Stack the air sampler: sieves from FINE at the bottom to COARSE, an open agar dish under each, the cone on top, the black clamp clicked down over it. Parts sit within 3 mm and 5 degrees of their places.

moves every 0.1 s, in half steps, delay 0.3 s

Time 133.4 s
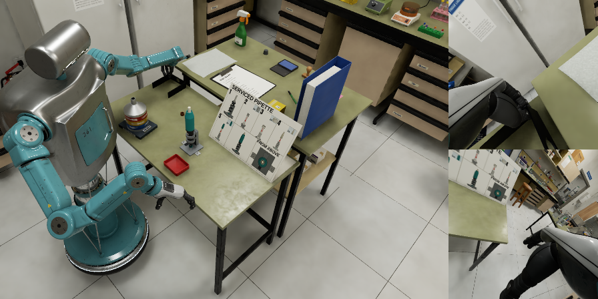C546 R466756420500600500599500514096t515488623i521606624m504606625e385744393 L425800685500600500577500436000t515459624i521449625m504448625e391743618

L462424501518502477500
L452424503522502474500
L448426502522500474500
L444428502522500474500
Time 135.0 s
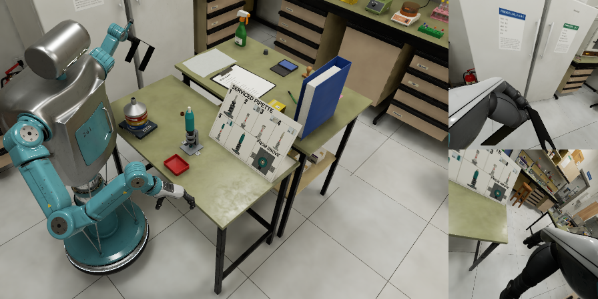C546 R466756420500600500599500514096t515488623i521606624m504606625e385744393 L383742683558566547571487431000t515460624i521449625m504447625e342755596

hold
L500498500
hold
B501499500
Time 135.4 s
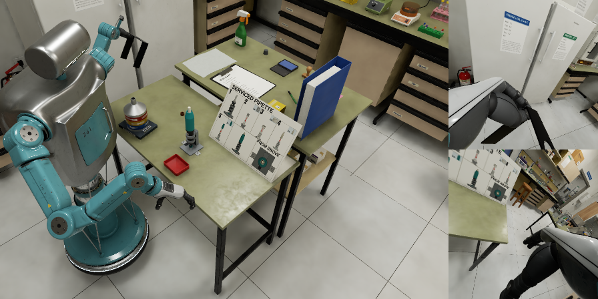C546 R466756420500600500599500514096t515488623i521606624m504606625e385744393 L377737682563559550569485429000t515460624i521449625m504447625e340756593

B504497502
L500500498t509458473m501516491 B509493504
B515488507
B522483510
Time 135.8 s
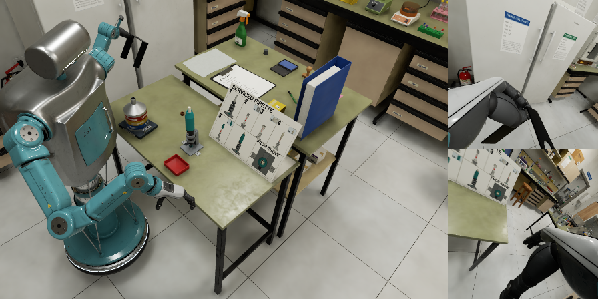C546 R466756420500600500599500514096t515488623i521606624m504606625e385744392 L377737682563559550569485430000t515460624i521449625m504447625e340756593

B528478512
B534474514
B539470516
B543467519
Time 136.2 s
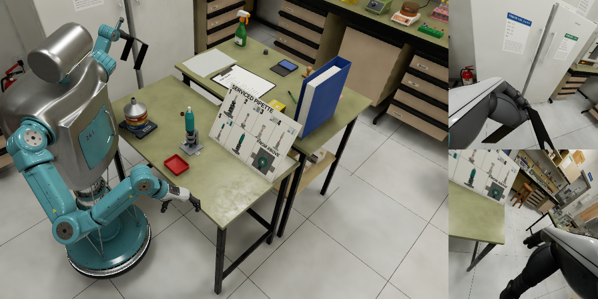C546 R473756416500600500599500516096t515488623i521606624m504606625e392744387 L378737677562559551571485431000t515460624i522449625m505447625e343756586

B546464520
B549462521
B552461522
B554460523
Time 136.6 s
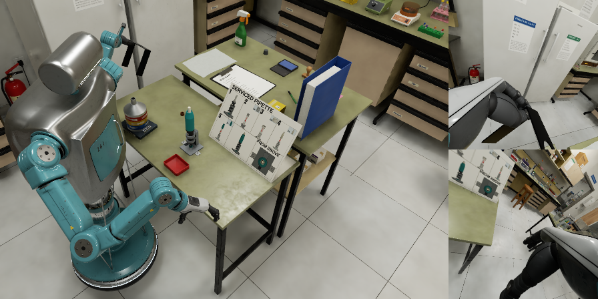C546 R491756406500600500598500521096t515488623i521606624m504606625e411744372 L383737661560559554574485435000t515460624i522449625m505447625e352756569

B554459524
B554458524
B553459523
B552461522
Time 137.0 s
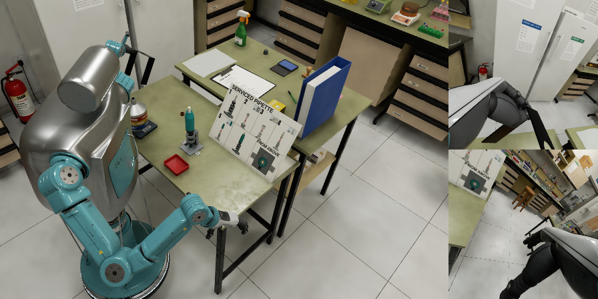C546 R515756393500600500596500527096t515488623i521606624m504606625e438744355 L390737640556559558579485440000t515460624i522449625m505447625e366756547

B550463521
B546465520
B542467519
B538471517
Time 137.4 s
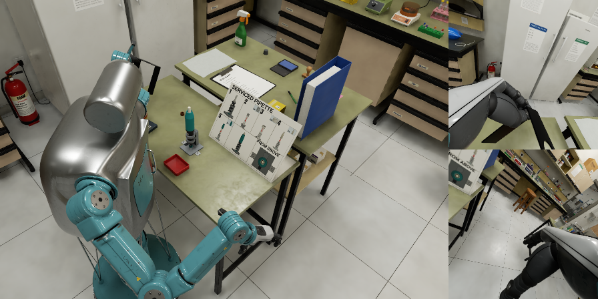C546 R542756382500600500594500534096t515488623i521606624m504606625e468744338 L399737619551559562583485446000t515460624i522449625m505447625e382756524

B533475514
B527479511
B521483509
B515488507
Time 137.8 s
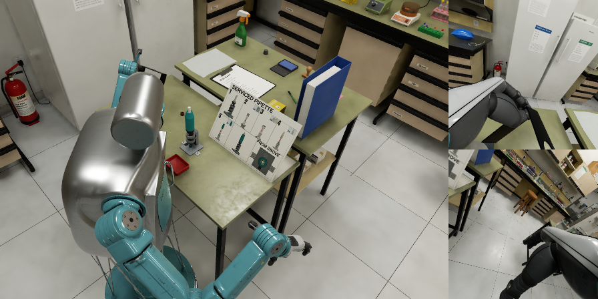C546 R564756375500600500592500540096t515488623i521606624m504606625e492744326 L407737603548559565586485451000t515460624i522449625m505447625e395756507

B509493504
hold
hold
L492494499502500498500t510458472i497528483m500517490
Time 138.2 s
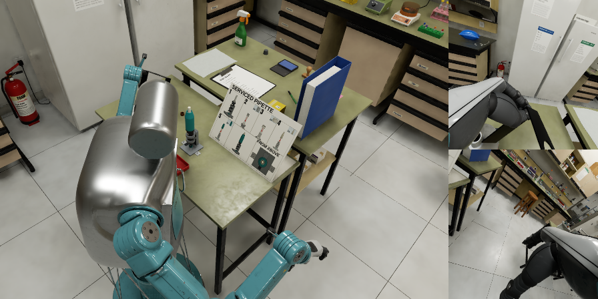C546 R575756371500600500591500542096t515488623i521606624m504606625e505744321 L412737595546559567587485453000t515460624i522449625m505447625e403756499

L486484495506500496500
L473474490511500493500
L459466487517500489500
L447466482523502486500
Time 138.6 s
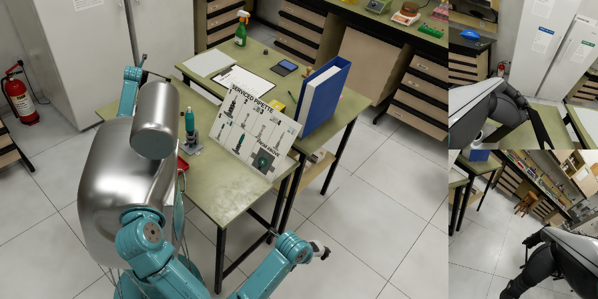C546 R576756371500600500590500543096t515488623i521606624m504606625e506744320 L412737595546558567587485454000t515460624i521449625m505447625e404756498

L441470478527502482500
L441482478528502480500
L445496480528502480500
L451508480528500480500
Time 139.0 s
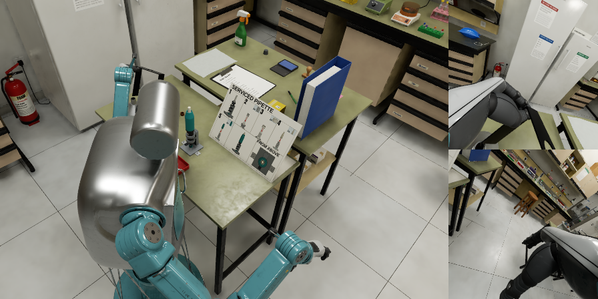C546 R576756371500600500590500543096t515488623i521606624m504606625e506744320 L405731592549549572586485452000t516459623i521449625m505447625e403757494

L457516483528500480500
L461524485525500482500
L465530485521500483500
L473536488515500487500
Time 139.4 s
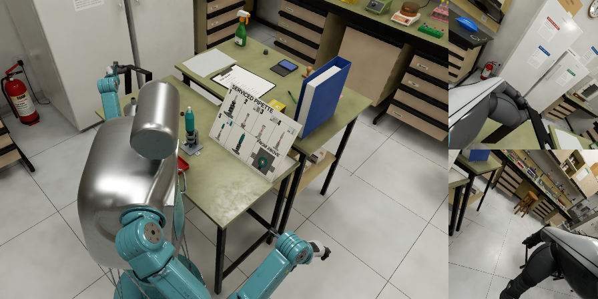C546 R576756371500600500590500543096t515488623i521606624m504606625e506744320 L392727588556523580583483447000t516459623i521449625m505447625e407762486

L480538493509500493500
L490534497504500496500
L496524498
L500516500
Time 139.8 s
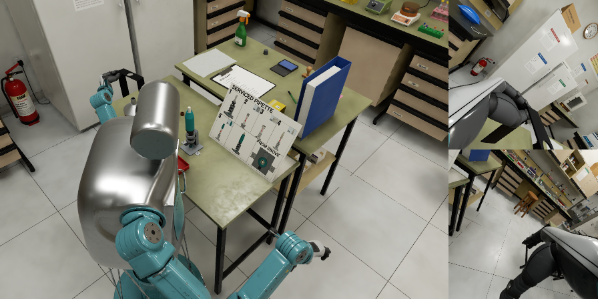C546 R576756371500600500590500543096t515488623i521606624m504606625e506744320 L385733585558503582581483444000t516459623i521449625m505447625e413766481

L500512500
hold
hold
hold
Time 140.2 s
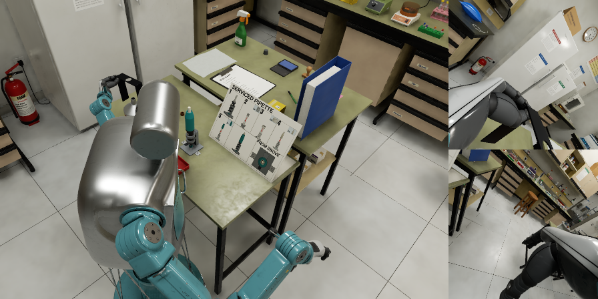C546 R576756371500600500590500543096t515488623i521606624m504606625e506744320 L383738584558500582580483443000t516459623i521449625m505447625e415768479

hold
hold
hold
hold
L502502498502500500500
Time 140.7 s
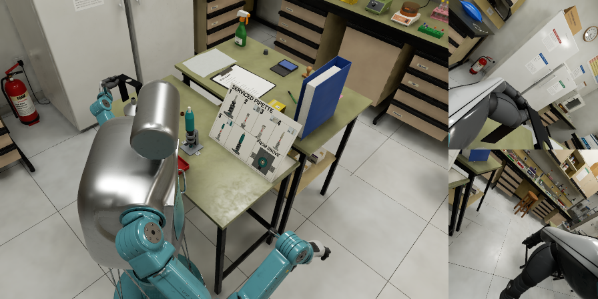C546 R576756371500600500590500543096t515488623i521606624m504606625e506744320 L383739584558500582580483443000t515459623i521449625m505447625e415768479

L502504498504498504500
L502510498505496508500
L502520496507494511500
L502544496506496506500e536516497
L502566498502498502500e536514499
L502574500e534512502
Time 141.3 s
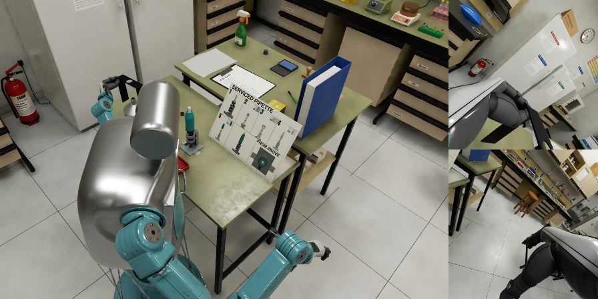C546 R576756371500600500590500543096t515488623i521606624m504606625e506744320 L384740584557500582581486444000t516459623i521449625m505447625e417769478

L500570500500500500500e530510506
L500554500
L500540500
L500526500
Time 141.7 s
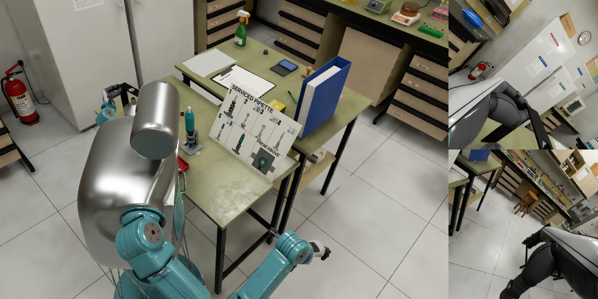C546 R576756371500600500590500543096t515488623i521606624m504606625e506744320 L384753583555500584583491445000t515459623i521449625m505447625e425772478

L500520500t511458472m500518489e496500494
L498516500e494500494
L498514500e498500498
hold
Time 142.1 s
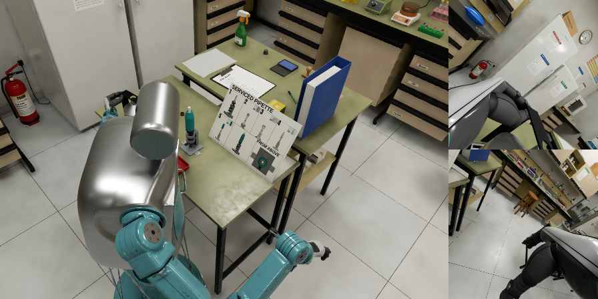C546 R576756371500600500590500543096t515488623i521606624m504606625e506744320 L384762583555500584583492445000t515459623i521449625m505447625e428773478

Lm501517490
L500500500
hold
hold
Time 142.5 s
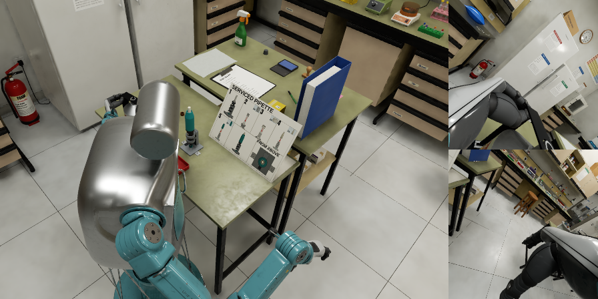C546 R576756371500600500590500543096t515488623i521606624m504606625e506744320 L384765583555500584583491445000t516459623i521449625m504447625e427773478

L500502500502498502500
L500504500
L500504500502498502500
L500504500504498504500
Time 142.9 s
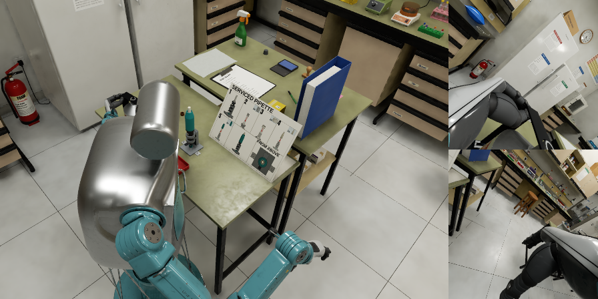C546 R576756371500600500590500543096t515488623i521606624m504606625e506744320 L384765583555500584583491445000t516459623i521449625m505447625e427773478

hold
hold
Lm500518489
hold
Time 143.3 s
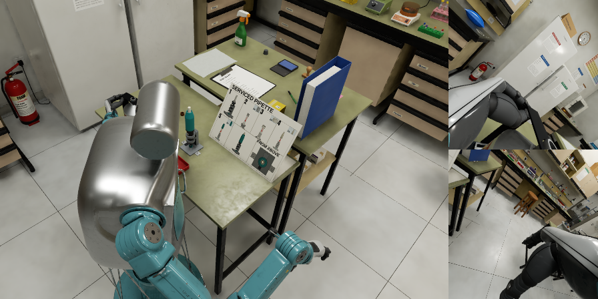C546 R576756371500600500590500543096t515488623i521606624m504606625e506744320 L384766583554500584584495447000t516459623i521449625m505447625e429773478

hold
L498500500498498498500
L498500500496498496500
L500502500
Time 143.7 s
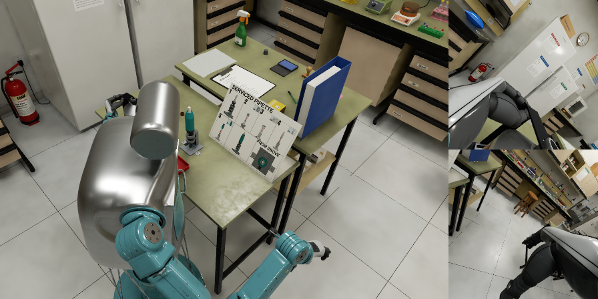C546 R576756371500600500590500543096t515488623i521606624m504606625e506744320 L384766584553500585584496447000t516459623i521449625m505447625e429773478

L500506500
L500510500
L500510500
L500510500
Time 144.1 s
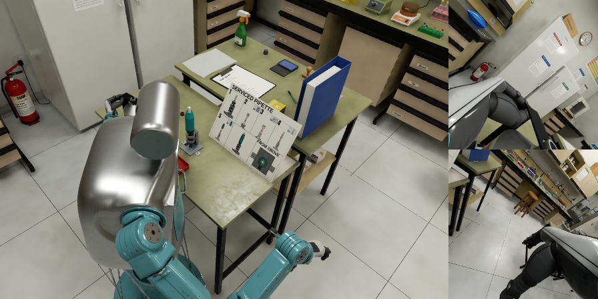C546 R576756371500600500590500543096t515488623i521606624m504606625e506744320 L384766584553500585585494447000t516459623i521449625m504447625e429773478

L500510500498500498500
L500510500
L498510500498500498500
L500506500
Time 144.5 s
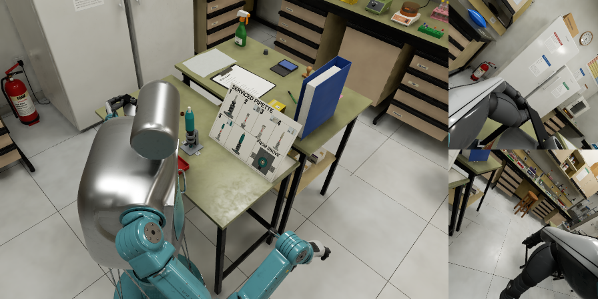C546 R576756371500600500590500543096t515488623i521606624m504606625e506744320 L384768584553500585585493447000t516459623i521449625m504447625e429773478

L500502500
hold
hold
L502508498
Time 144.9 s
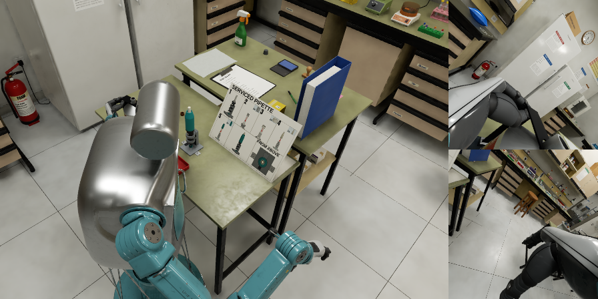C546 R576756371500600500590500543096t515488623i521606624m504606625e506744320 L384770584553500585585492448000t516459623i521449625m504447625e429773478

L504514496
L506518496
L506524496t509459473
L508530495
L510532495t505459473i497530482m501516491
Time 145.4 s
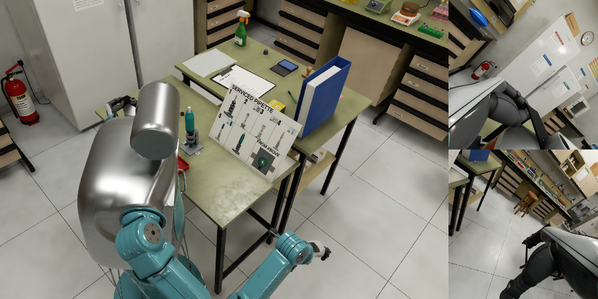C546 R576756371500600500590500543096t515488623i521606624m504606625e506744320 L384770583552499585585493448000t517459623i521448625m504447625e430773478

L510530495
hold
hold
hold
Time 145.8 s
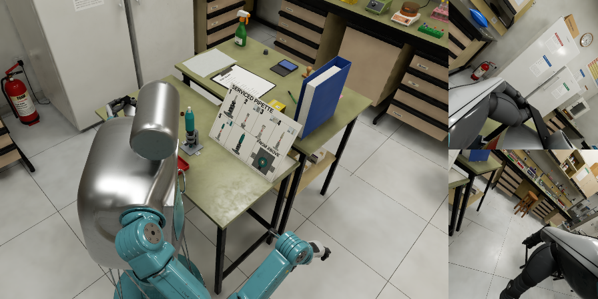C546 R576756371500600500590500543096t515488623i521606624m504606625e506744320 L384771583552498585585493448000t519458623i521447626m504446625e431774479

L506518496
L502508498
L500500500
L498494500
L498492500
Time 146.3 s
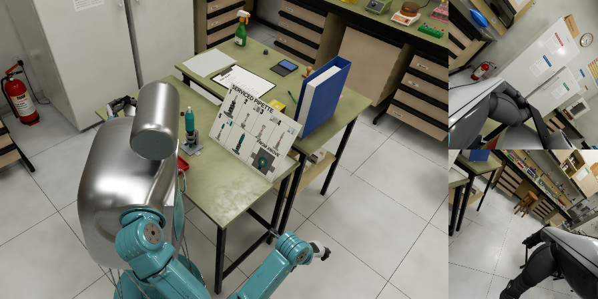C546 R576756371500600500590500543096t515488623i521606624m504606625e506744320 L384771583552499585585493448000t519458623i522447626m504446626e431774479

hold
hold
L498498500t504468482i498523487m501513493
L498500500t501488496i499508497m501505498
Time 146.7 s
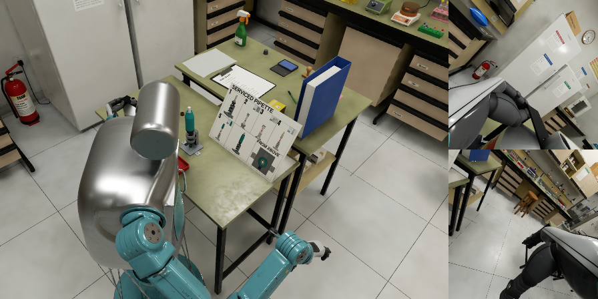C546 R576756371500600500590500543096t515488623i521606624m504606625e506744320 L384771583553500585585492448000t517458623i521448625m503446625e429773478

Lt501500500i500499500m501499500
L498502500t500500499i500498500m501498500
L498502502t500500499i500498500m500498500
Lt500501499i500498500m500498500
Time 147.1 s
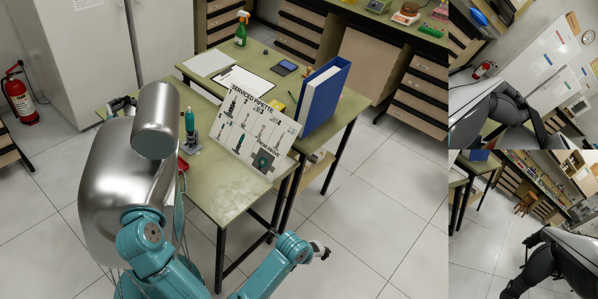C546 R576756371500600500590500543096t515488623i521606624m504606625e506744320 L384770583553500585585492448000t516460624i521448625m502446625e429773478

L494502494t500504500i500493500m500494500
L489500485t500507500i500492500m500494500
L480500470t499507501m501495500e502500494
L475500460t499503501m501498500e508502499
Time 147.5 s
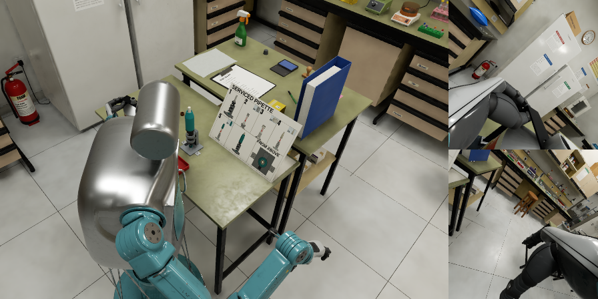C546 R576756371500600500590500543096t515488623i521606624m504606625e506744320 L384770584553500585585492448003t516463624i521446625m503444626e429773478

L473494456e510502503
L473480456t500499500e504502498
L475458458e498500500
L477440462e490498497
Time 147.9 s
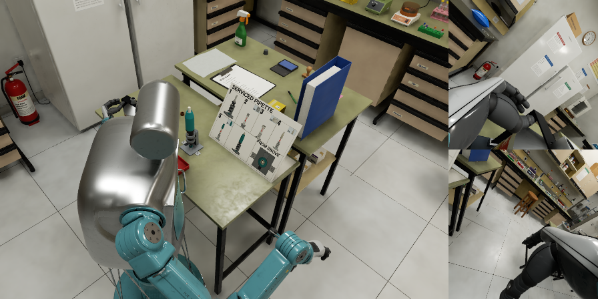C546 R576756371500600500590500543096t515488623i521606624m504606625e506744320 L380770578553500585585492448017t515470624i521438625m504438626e429773477

L480438469
L484446475
L489462483
L493476491
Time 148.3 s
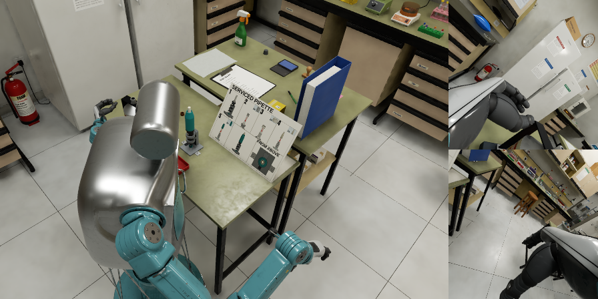C546 R576756371500600500590500543096t515488623i521606624m504606625e506744320 L374762569553500585585492448016t515469624i521438625m504438626e430773477

L496490496
hold
hold
hold
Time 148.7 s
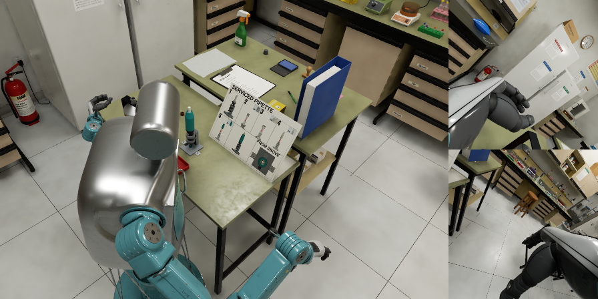C546 R576756371500600500590500543096t515488623i521606624m504606625e506744320 L372753565553500585585491448016t515469624i521438625m504438626e426772474

hold
hold
hold
hold
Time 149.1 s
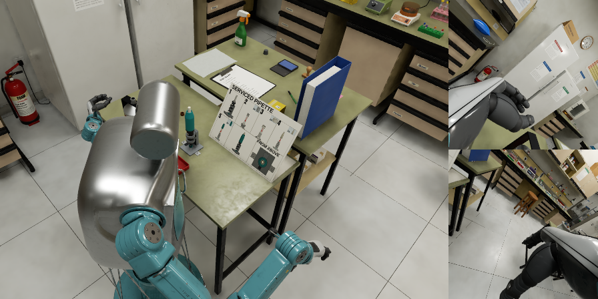C546 R576756371500600500590500543096t515488623i521606624m504606625e506744320 L371753565553500585585492448016t515469624i521438625m504438626e426772474

hold
hold
hold
hold
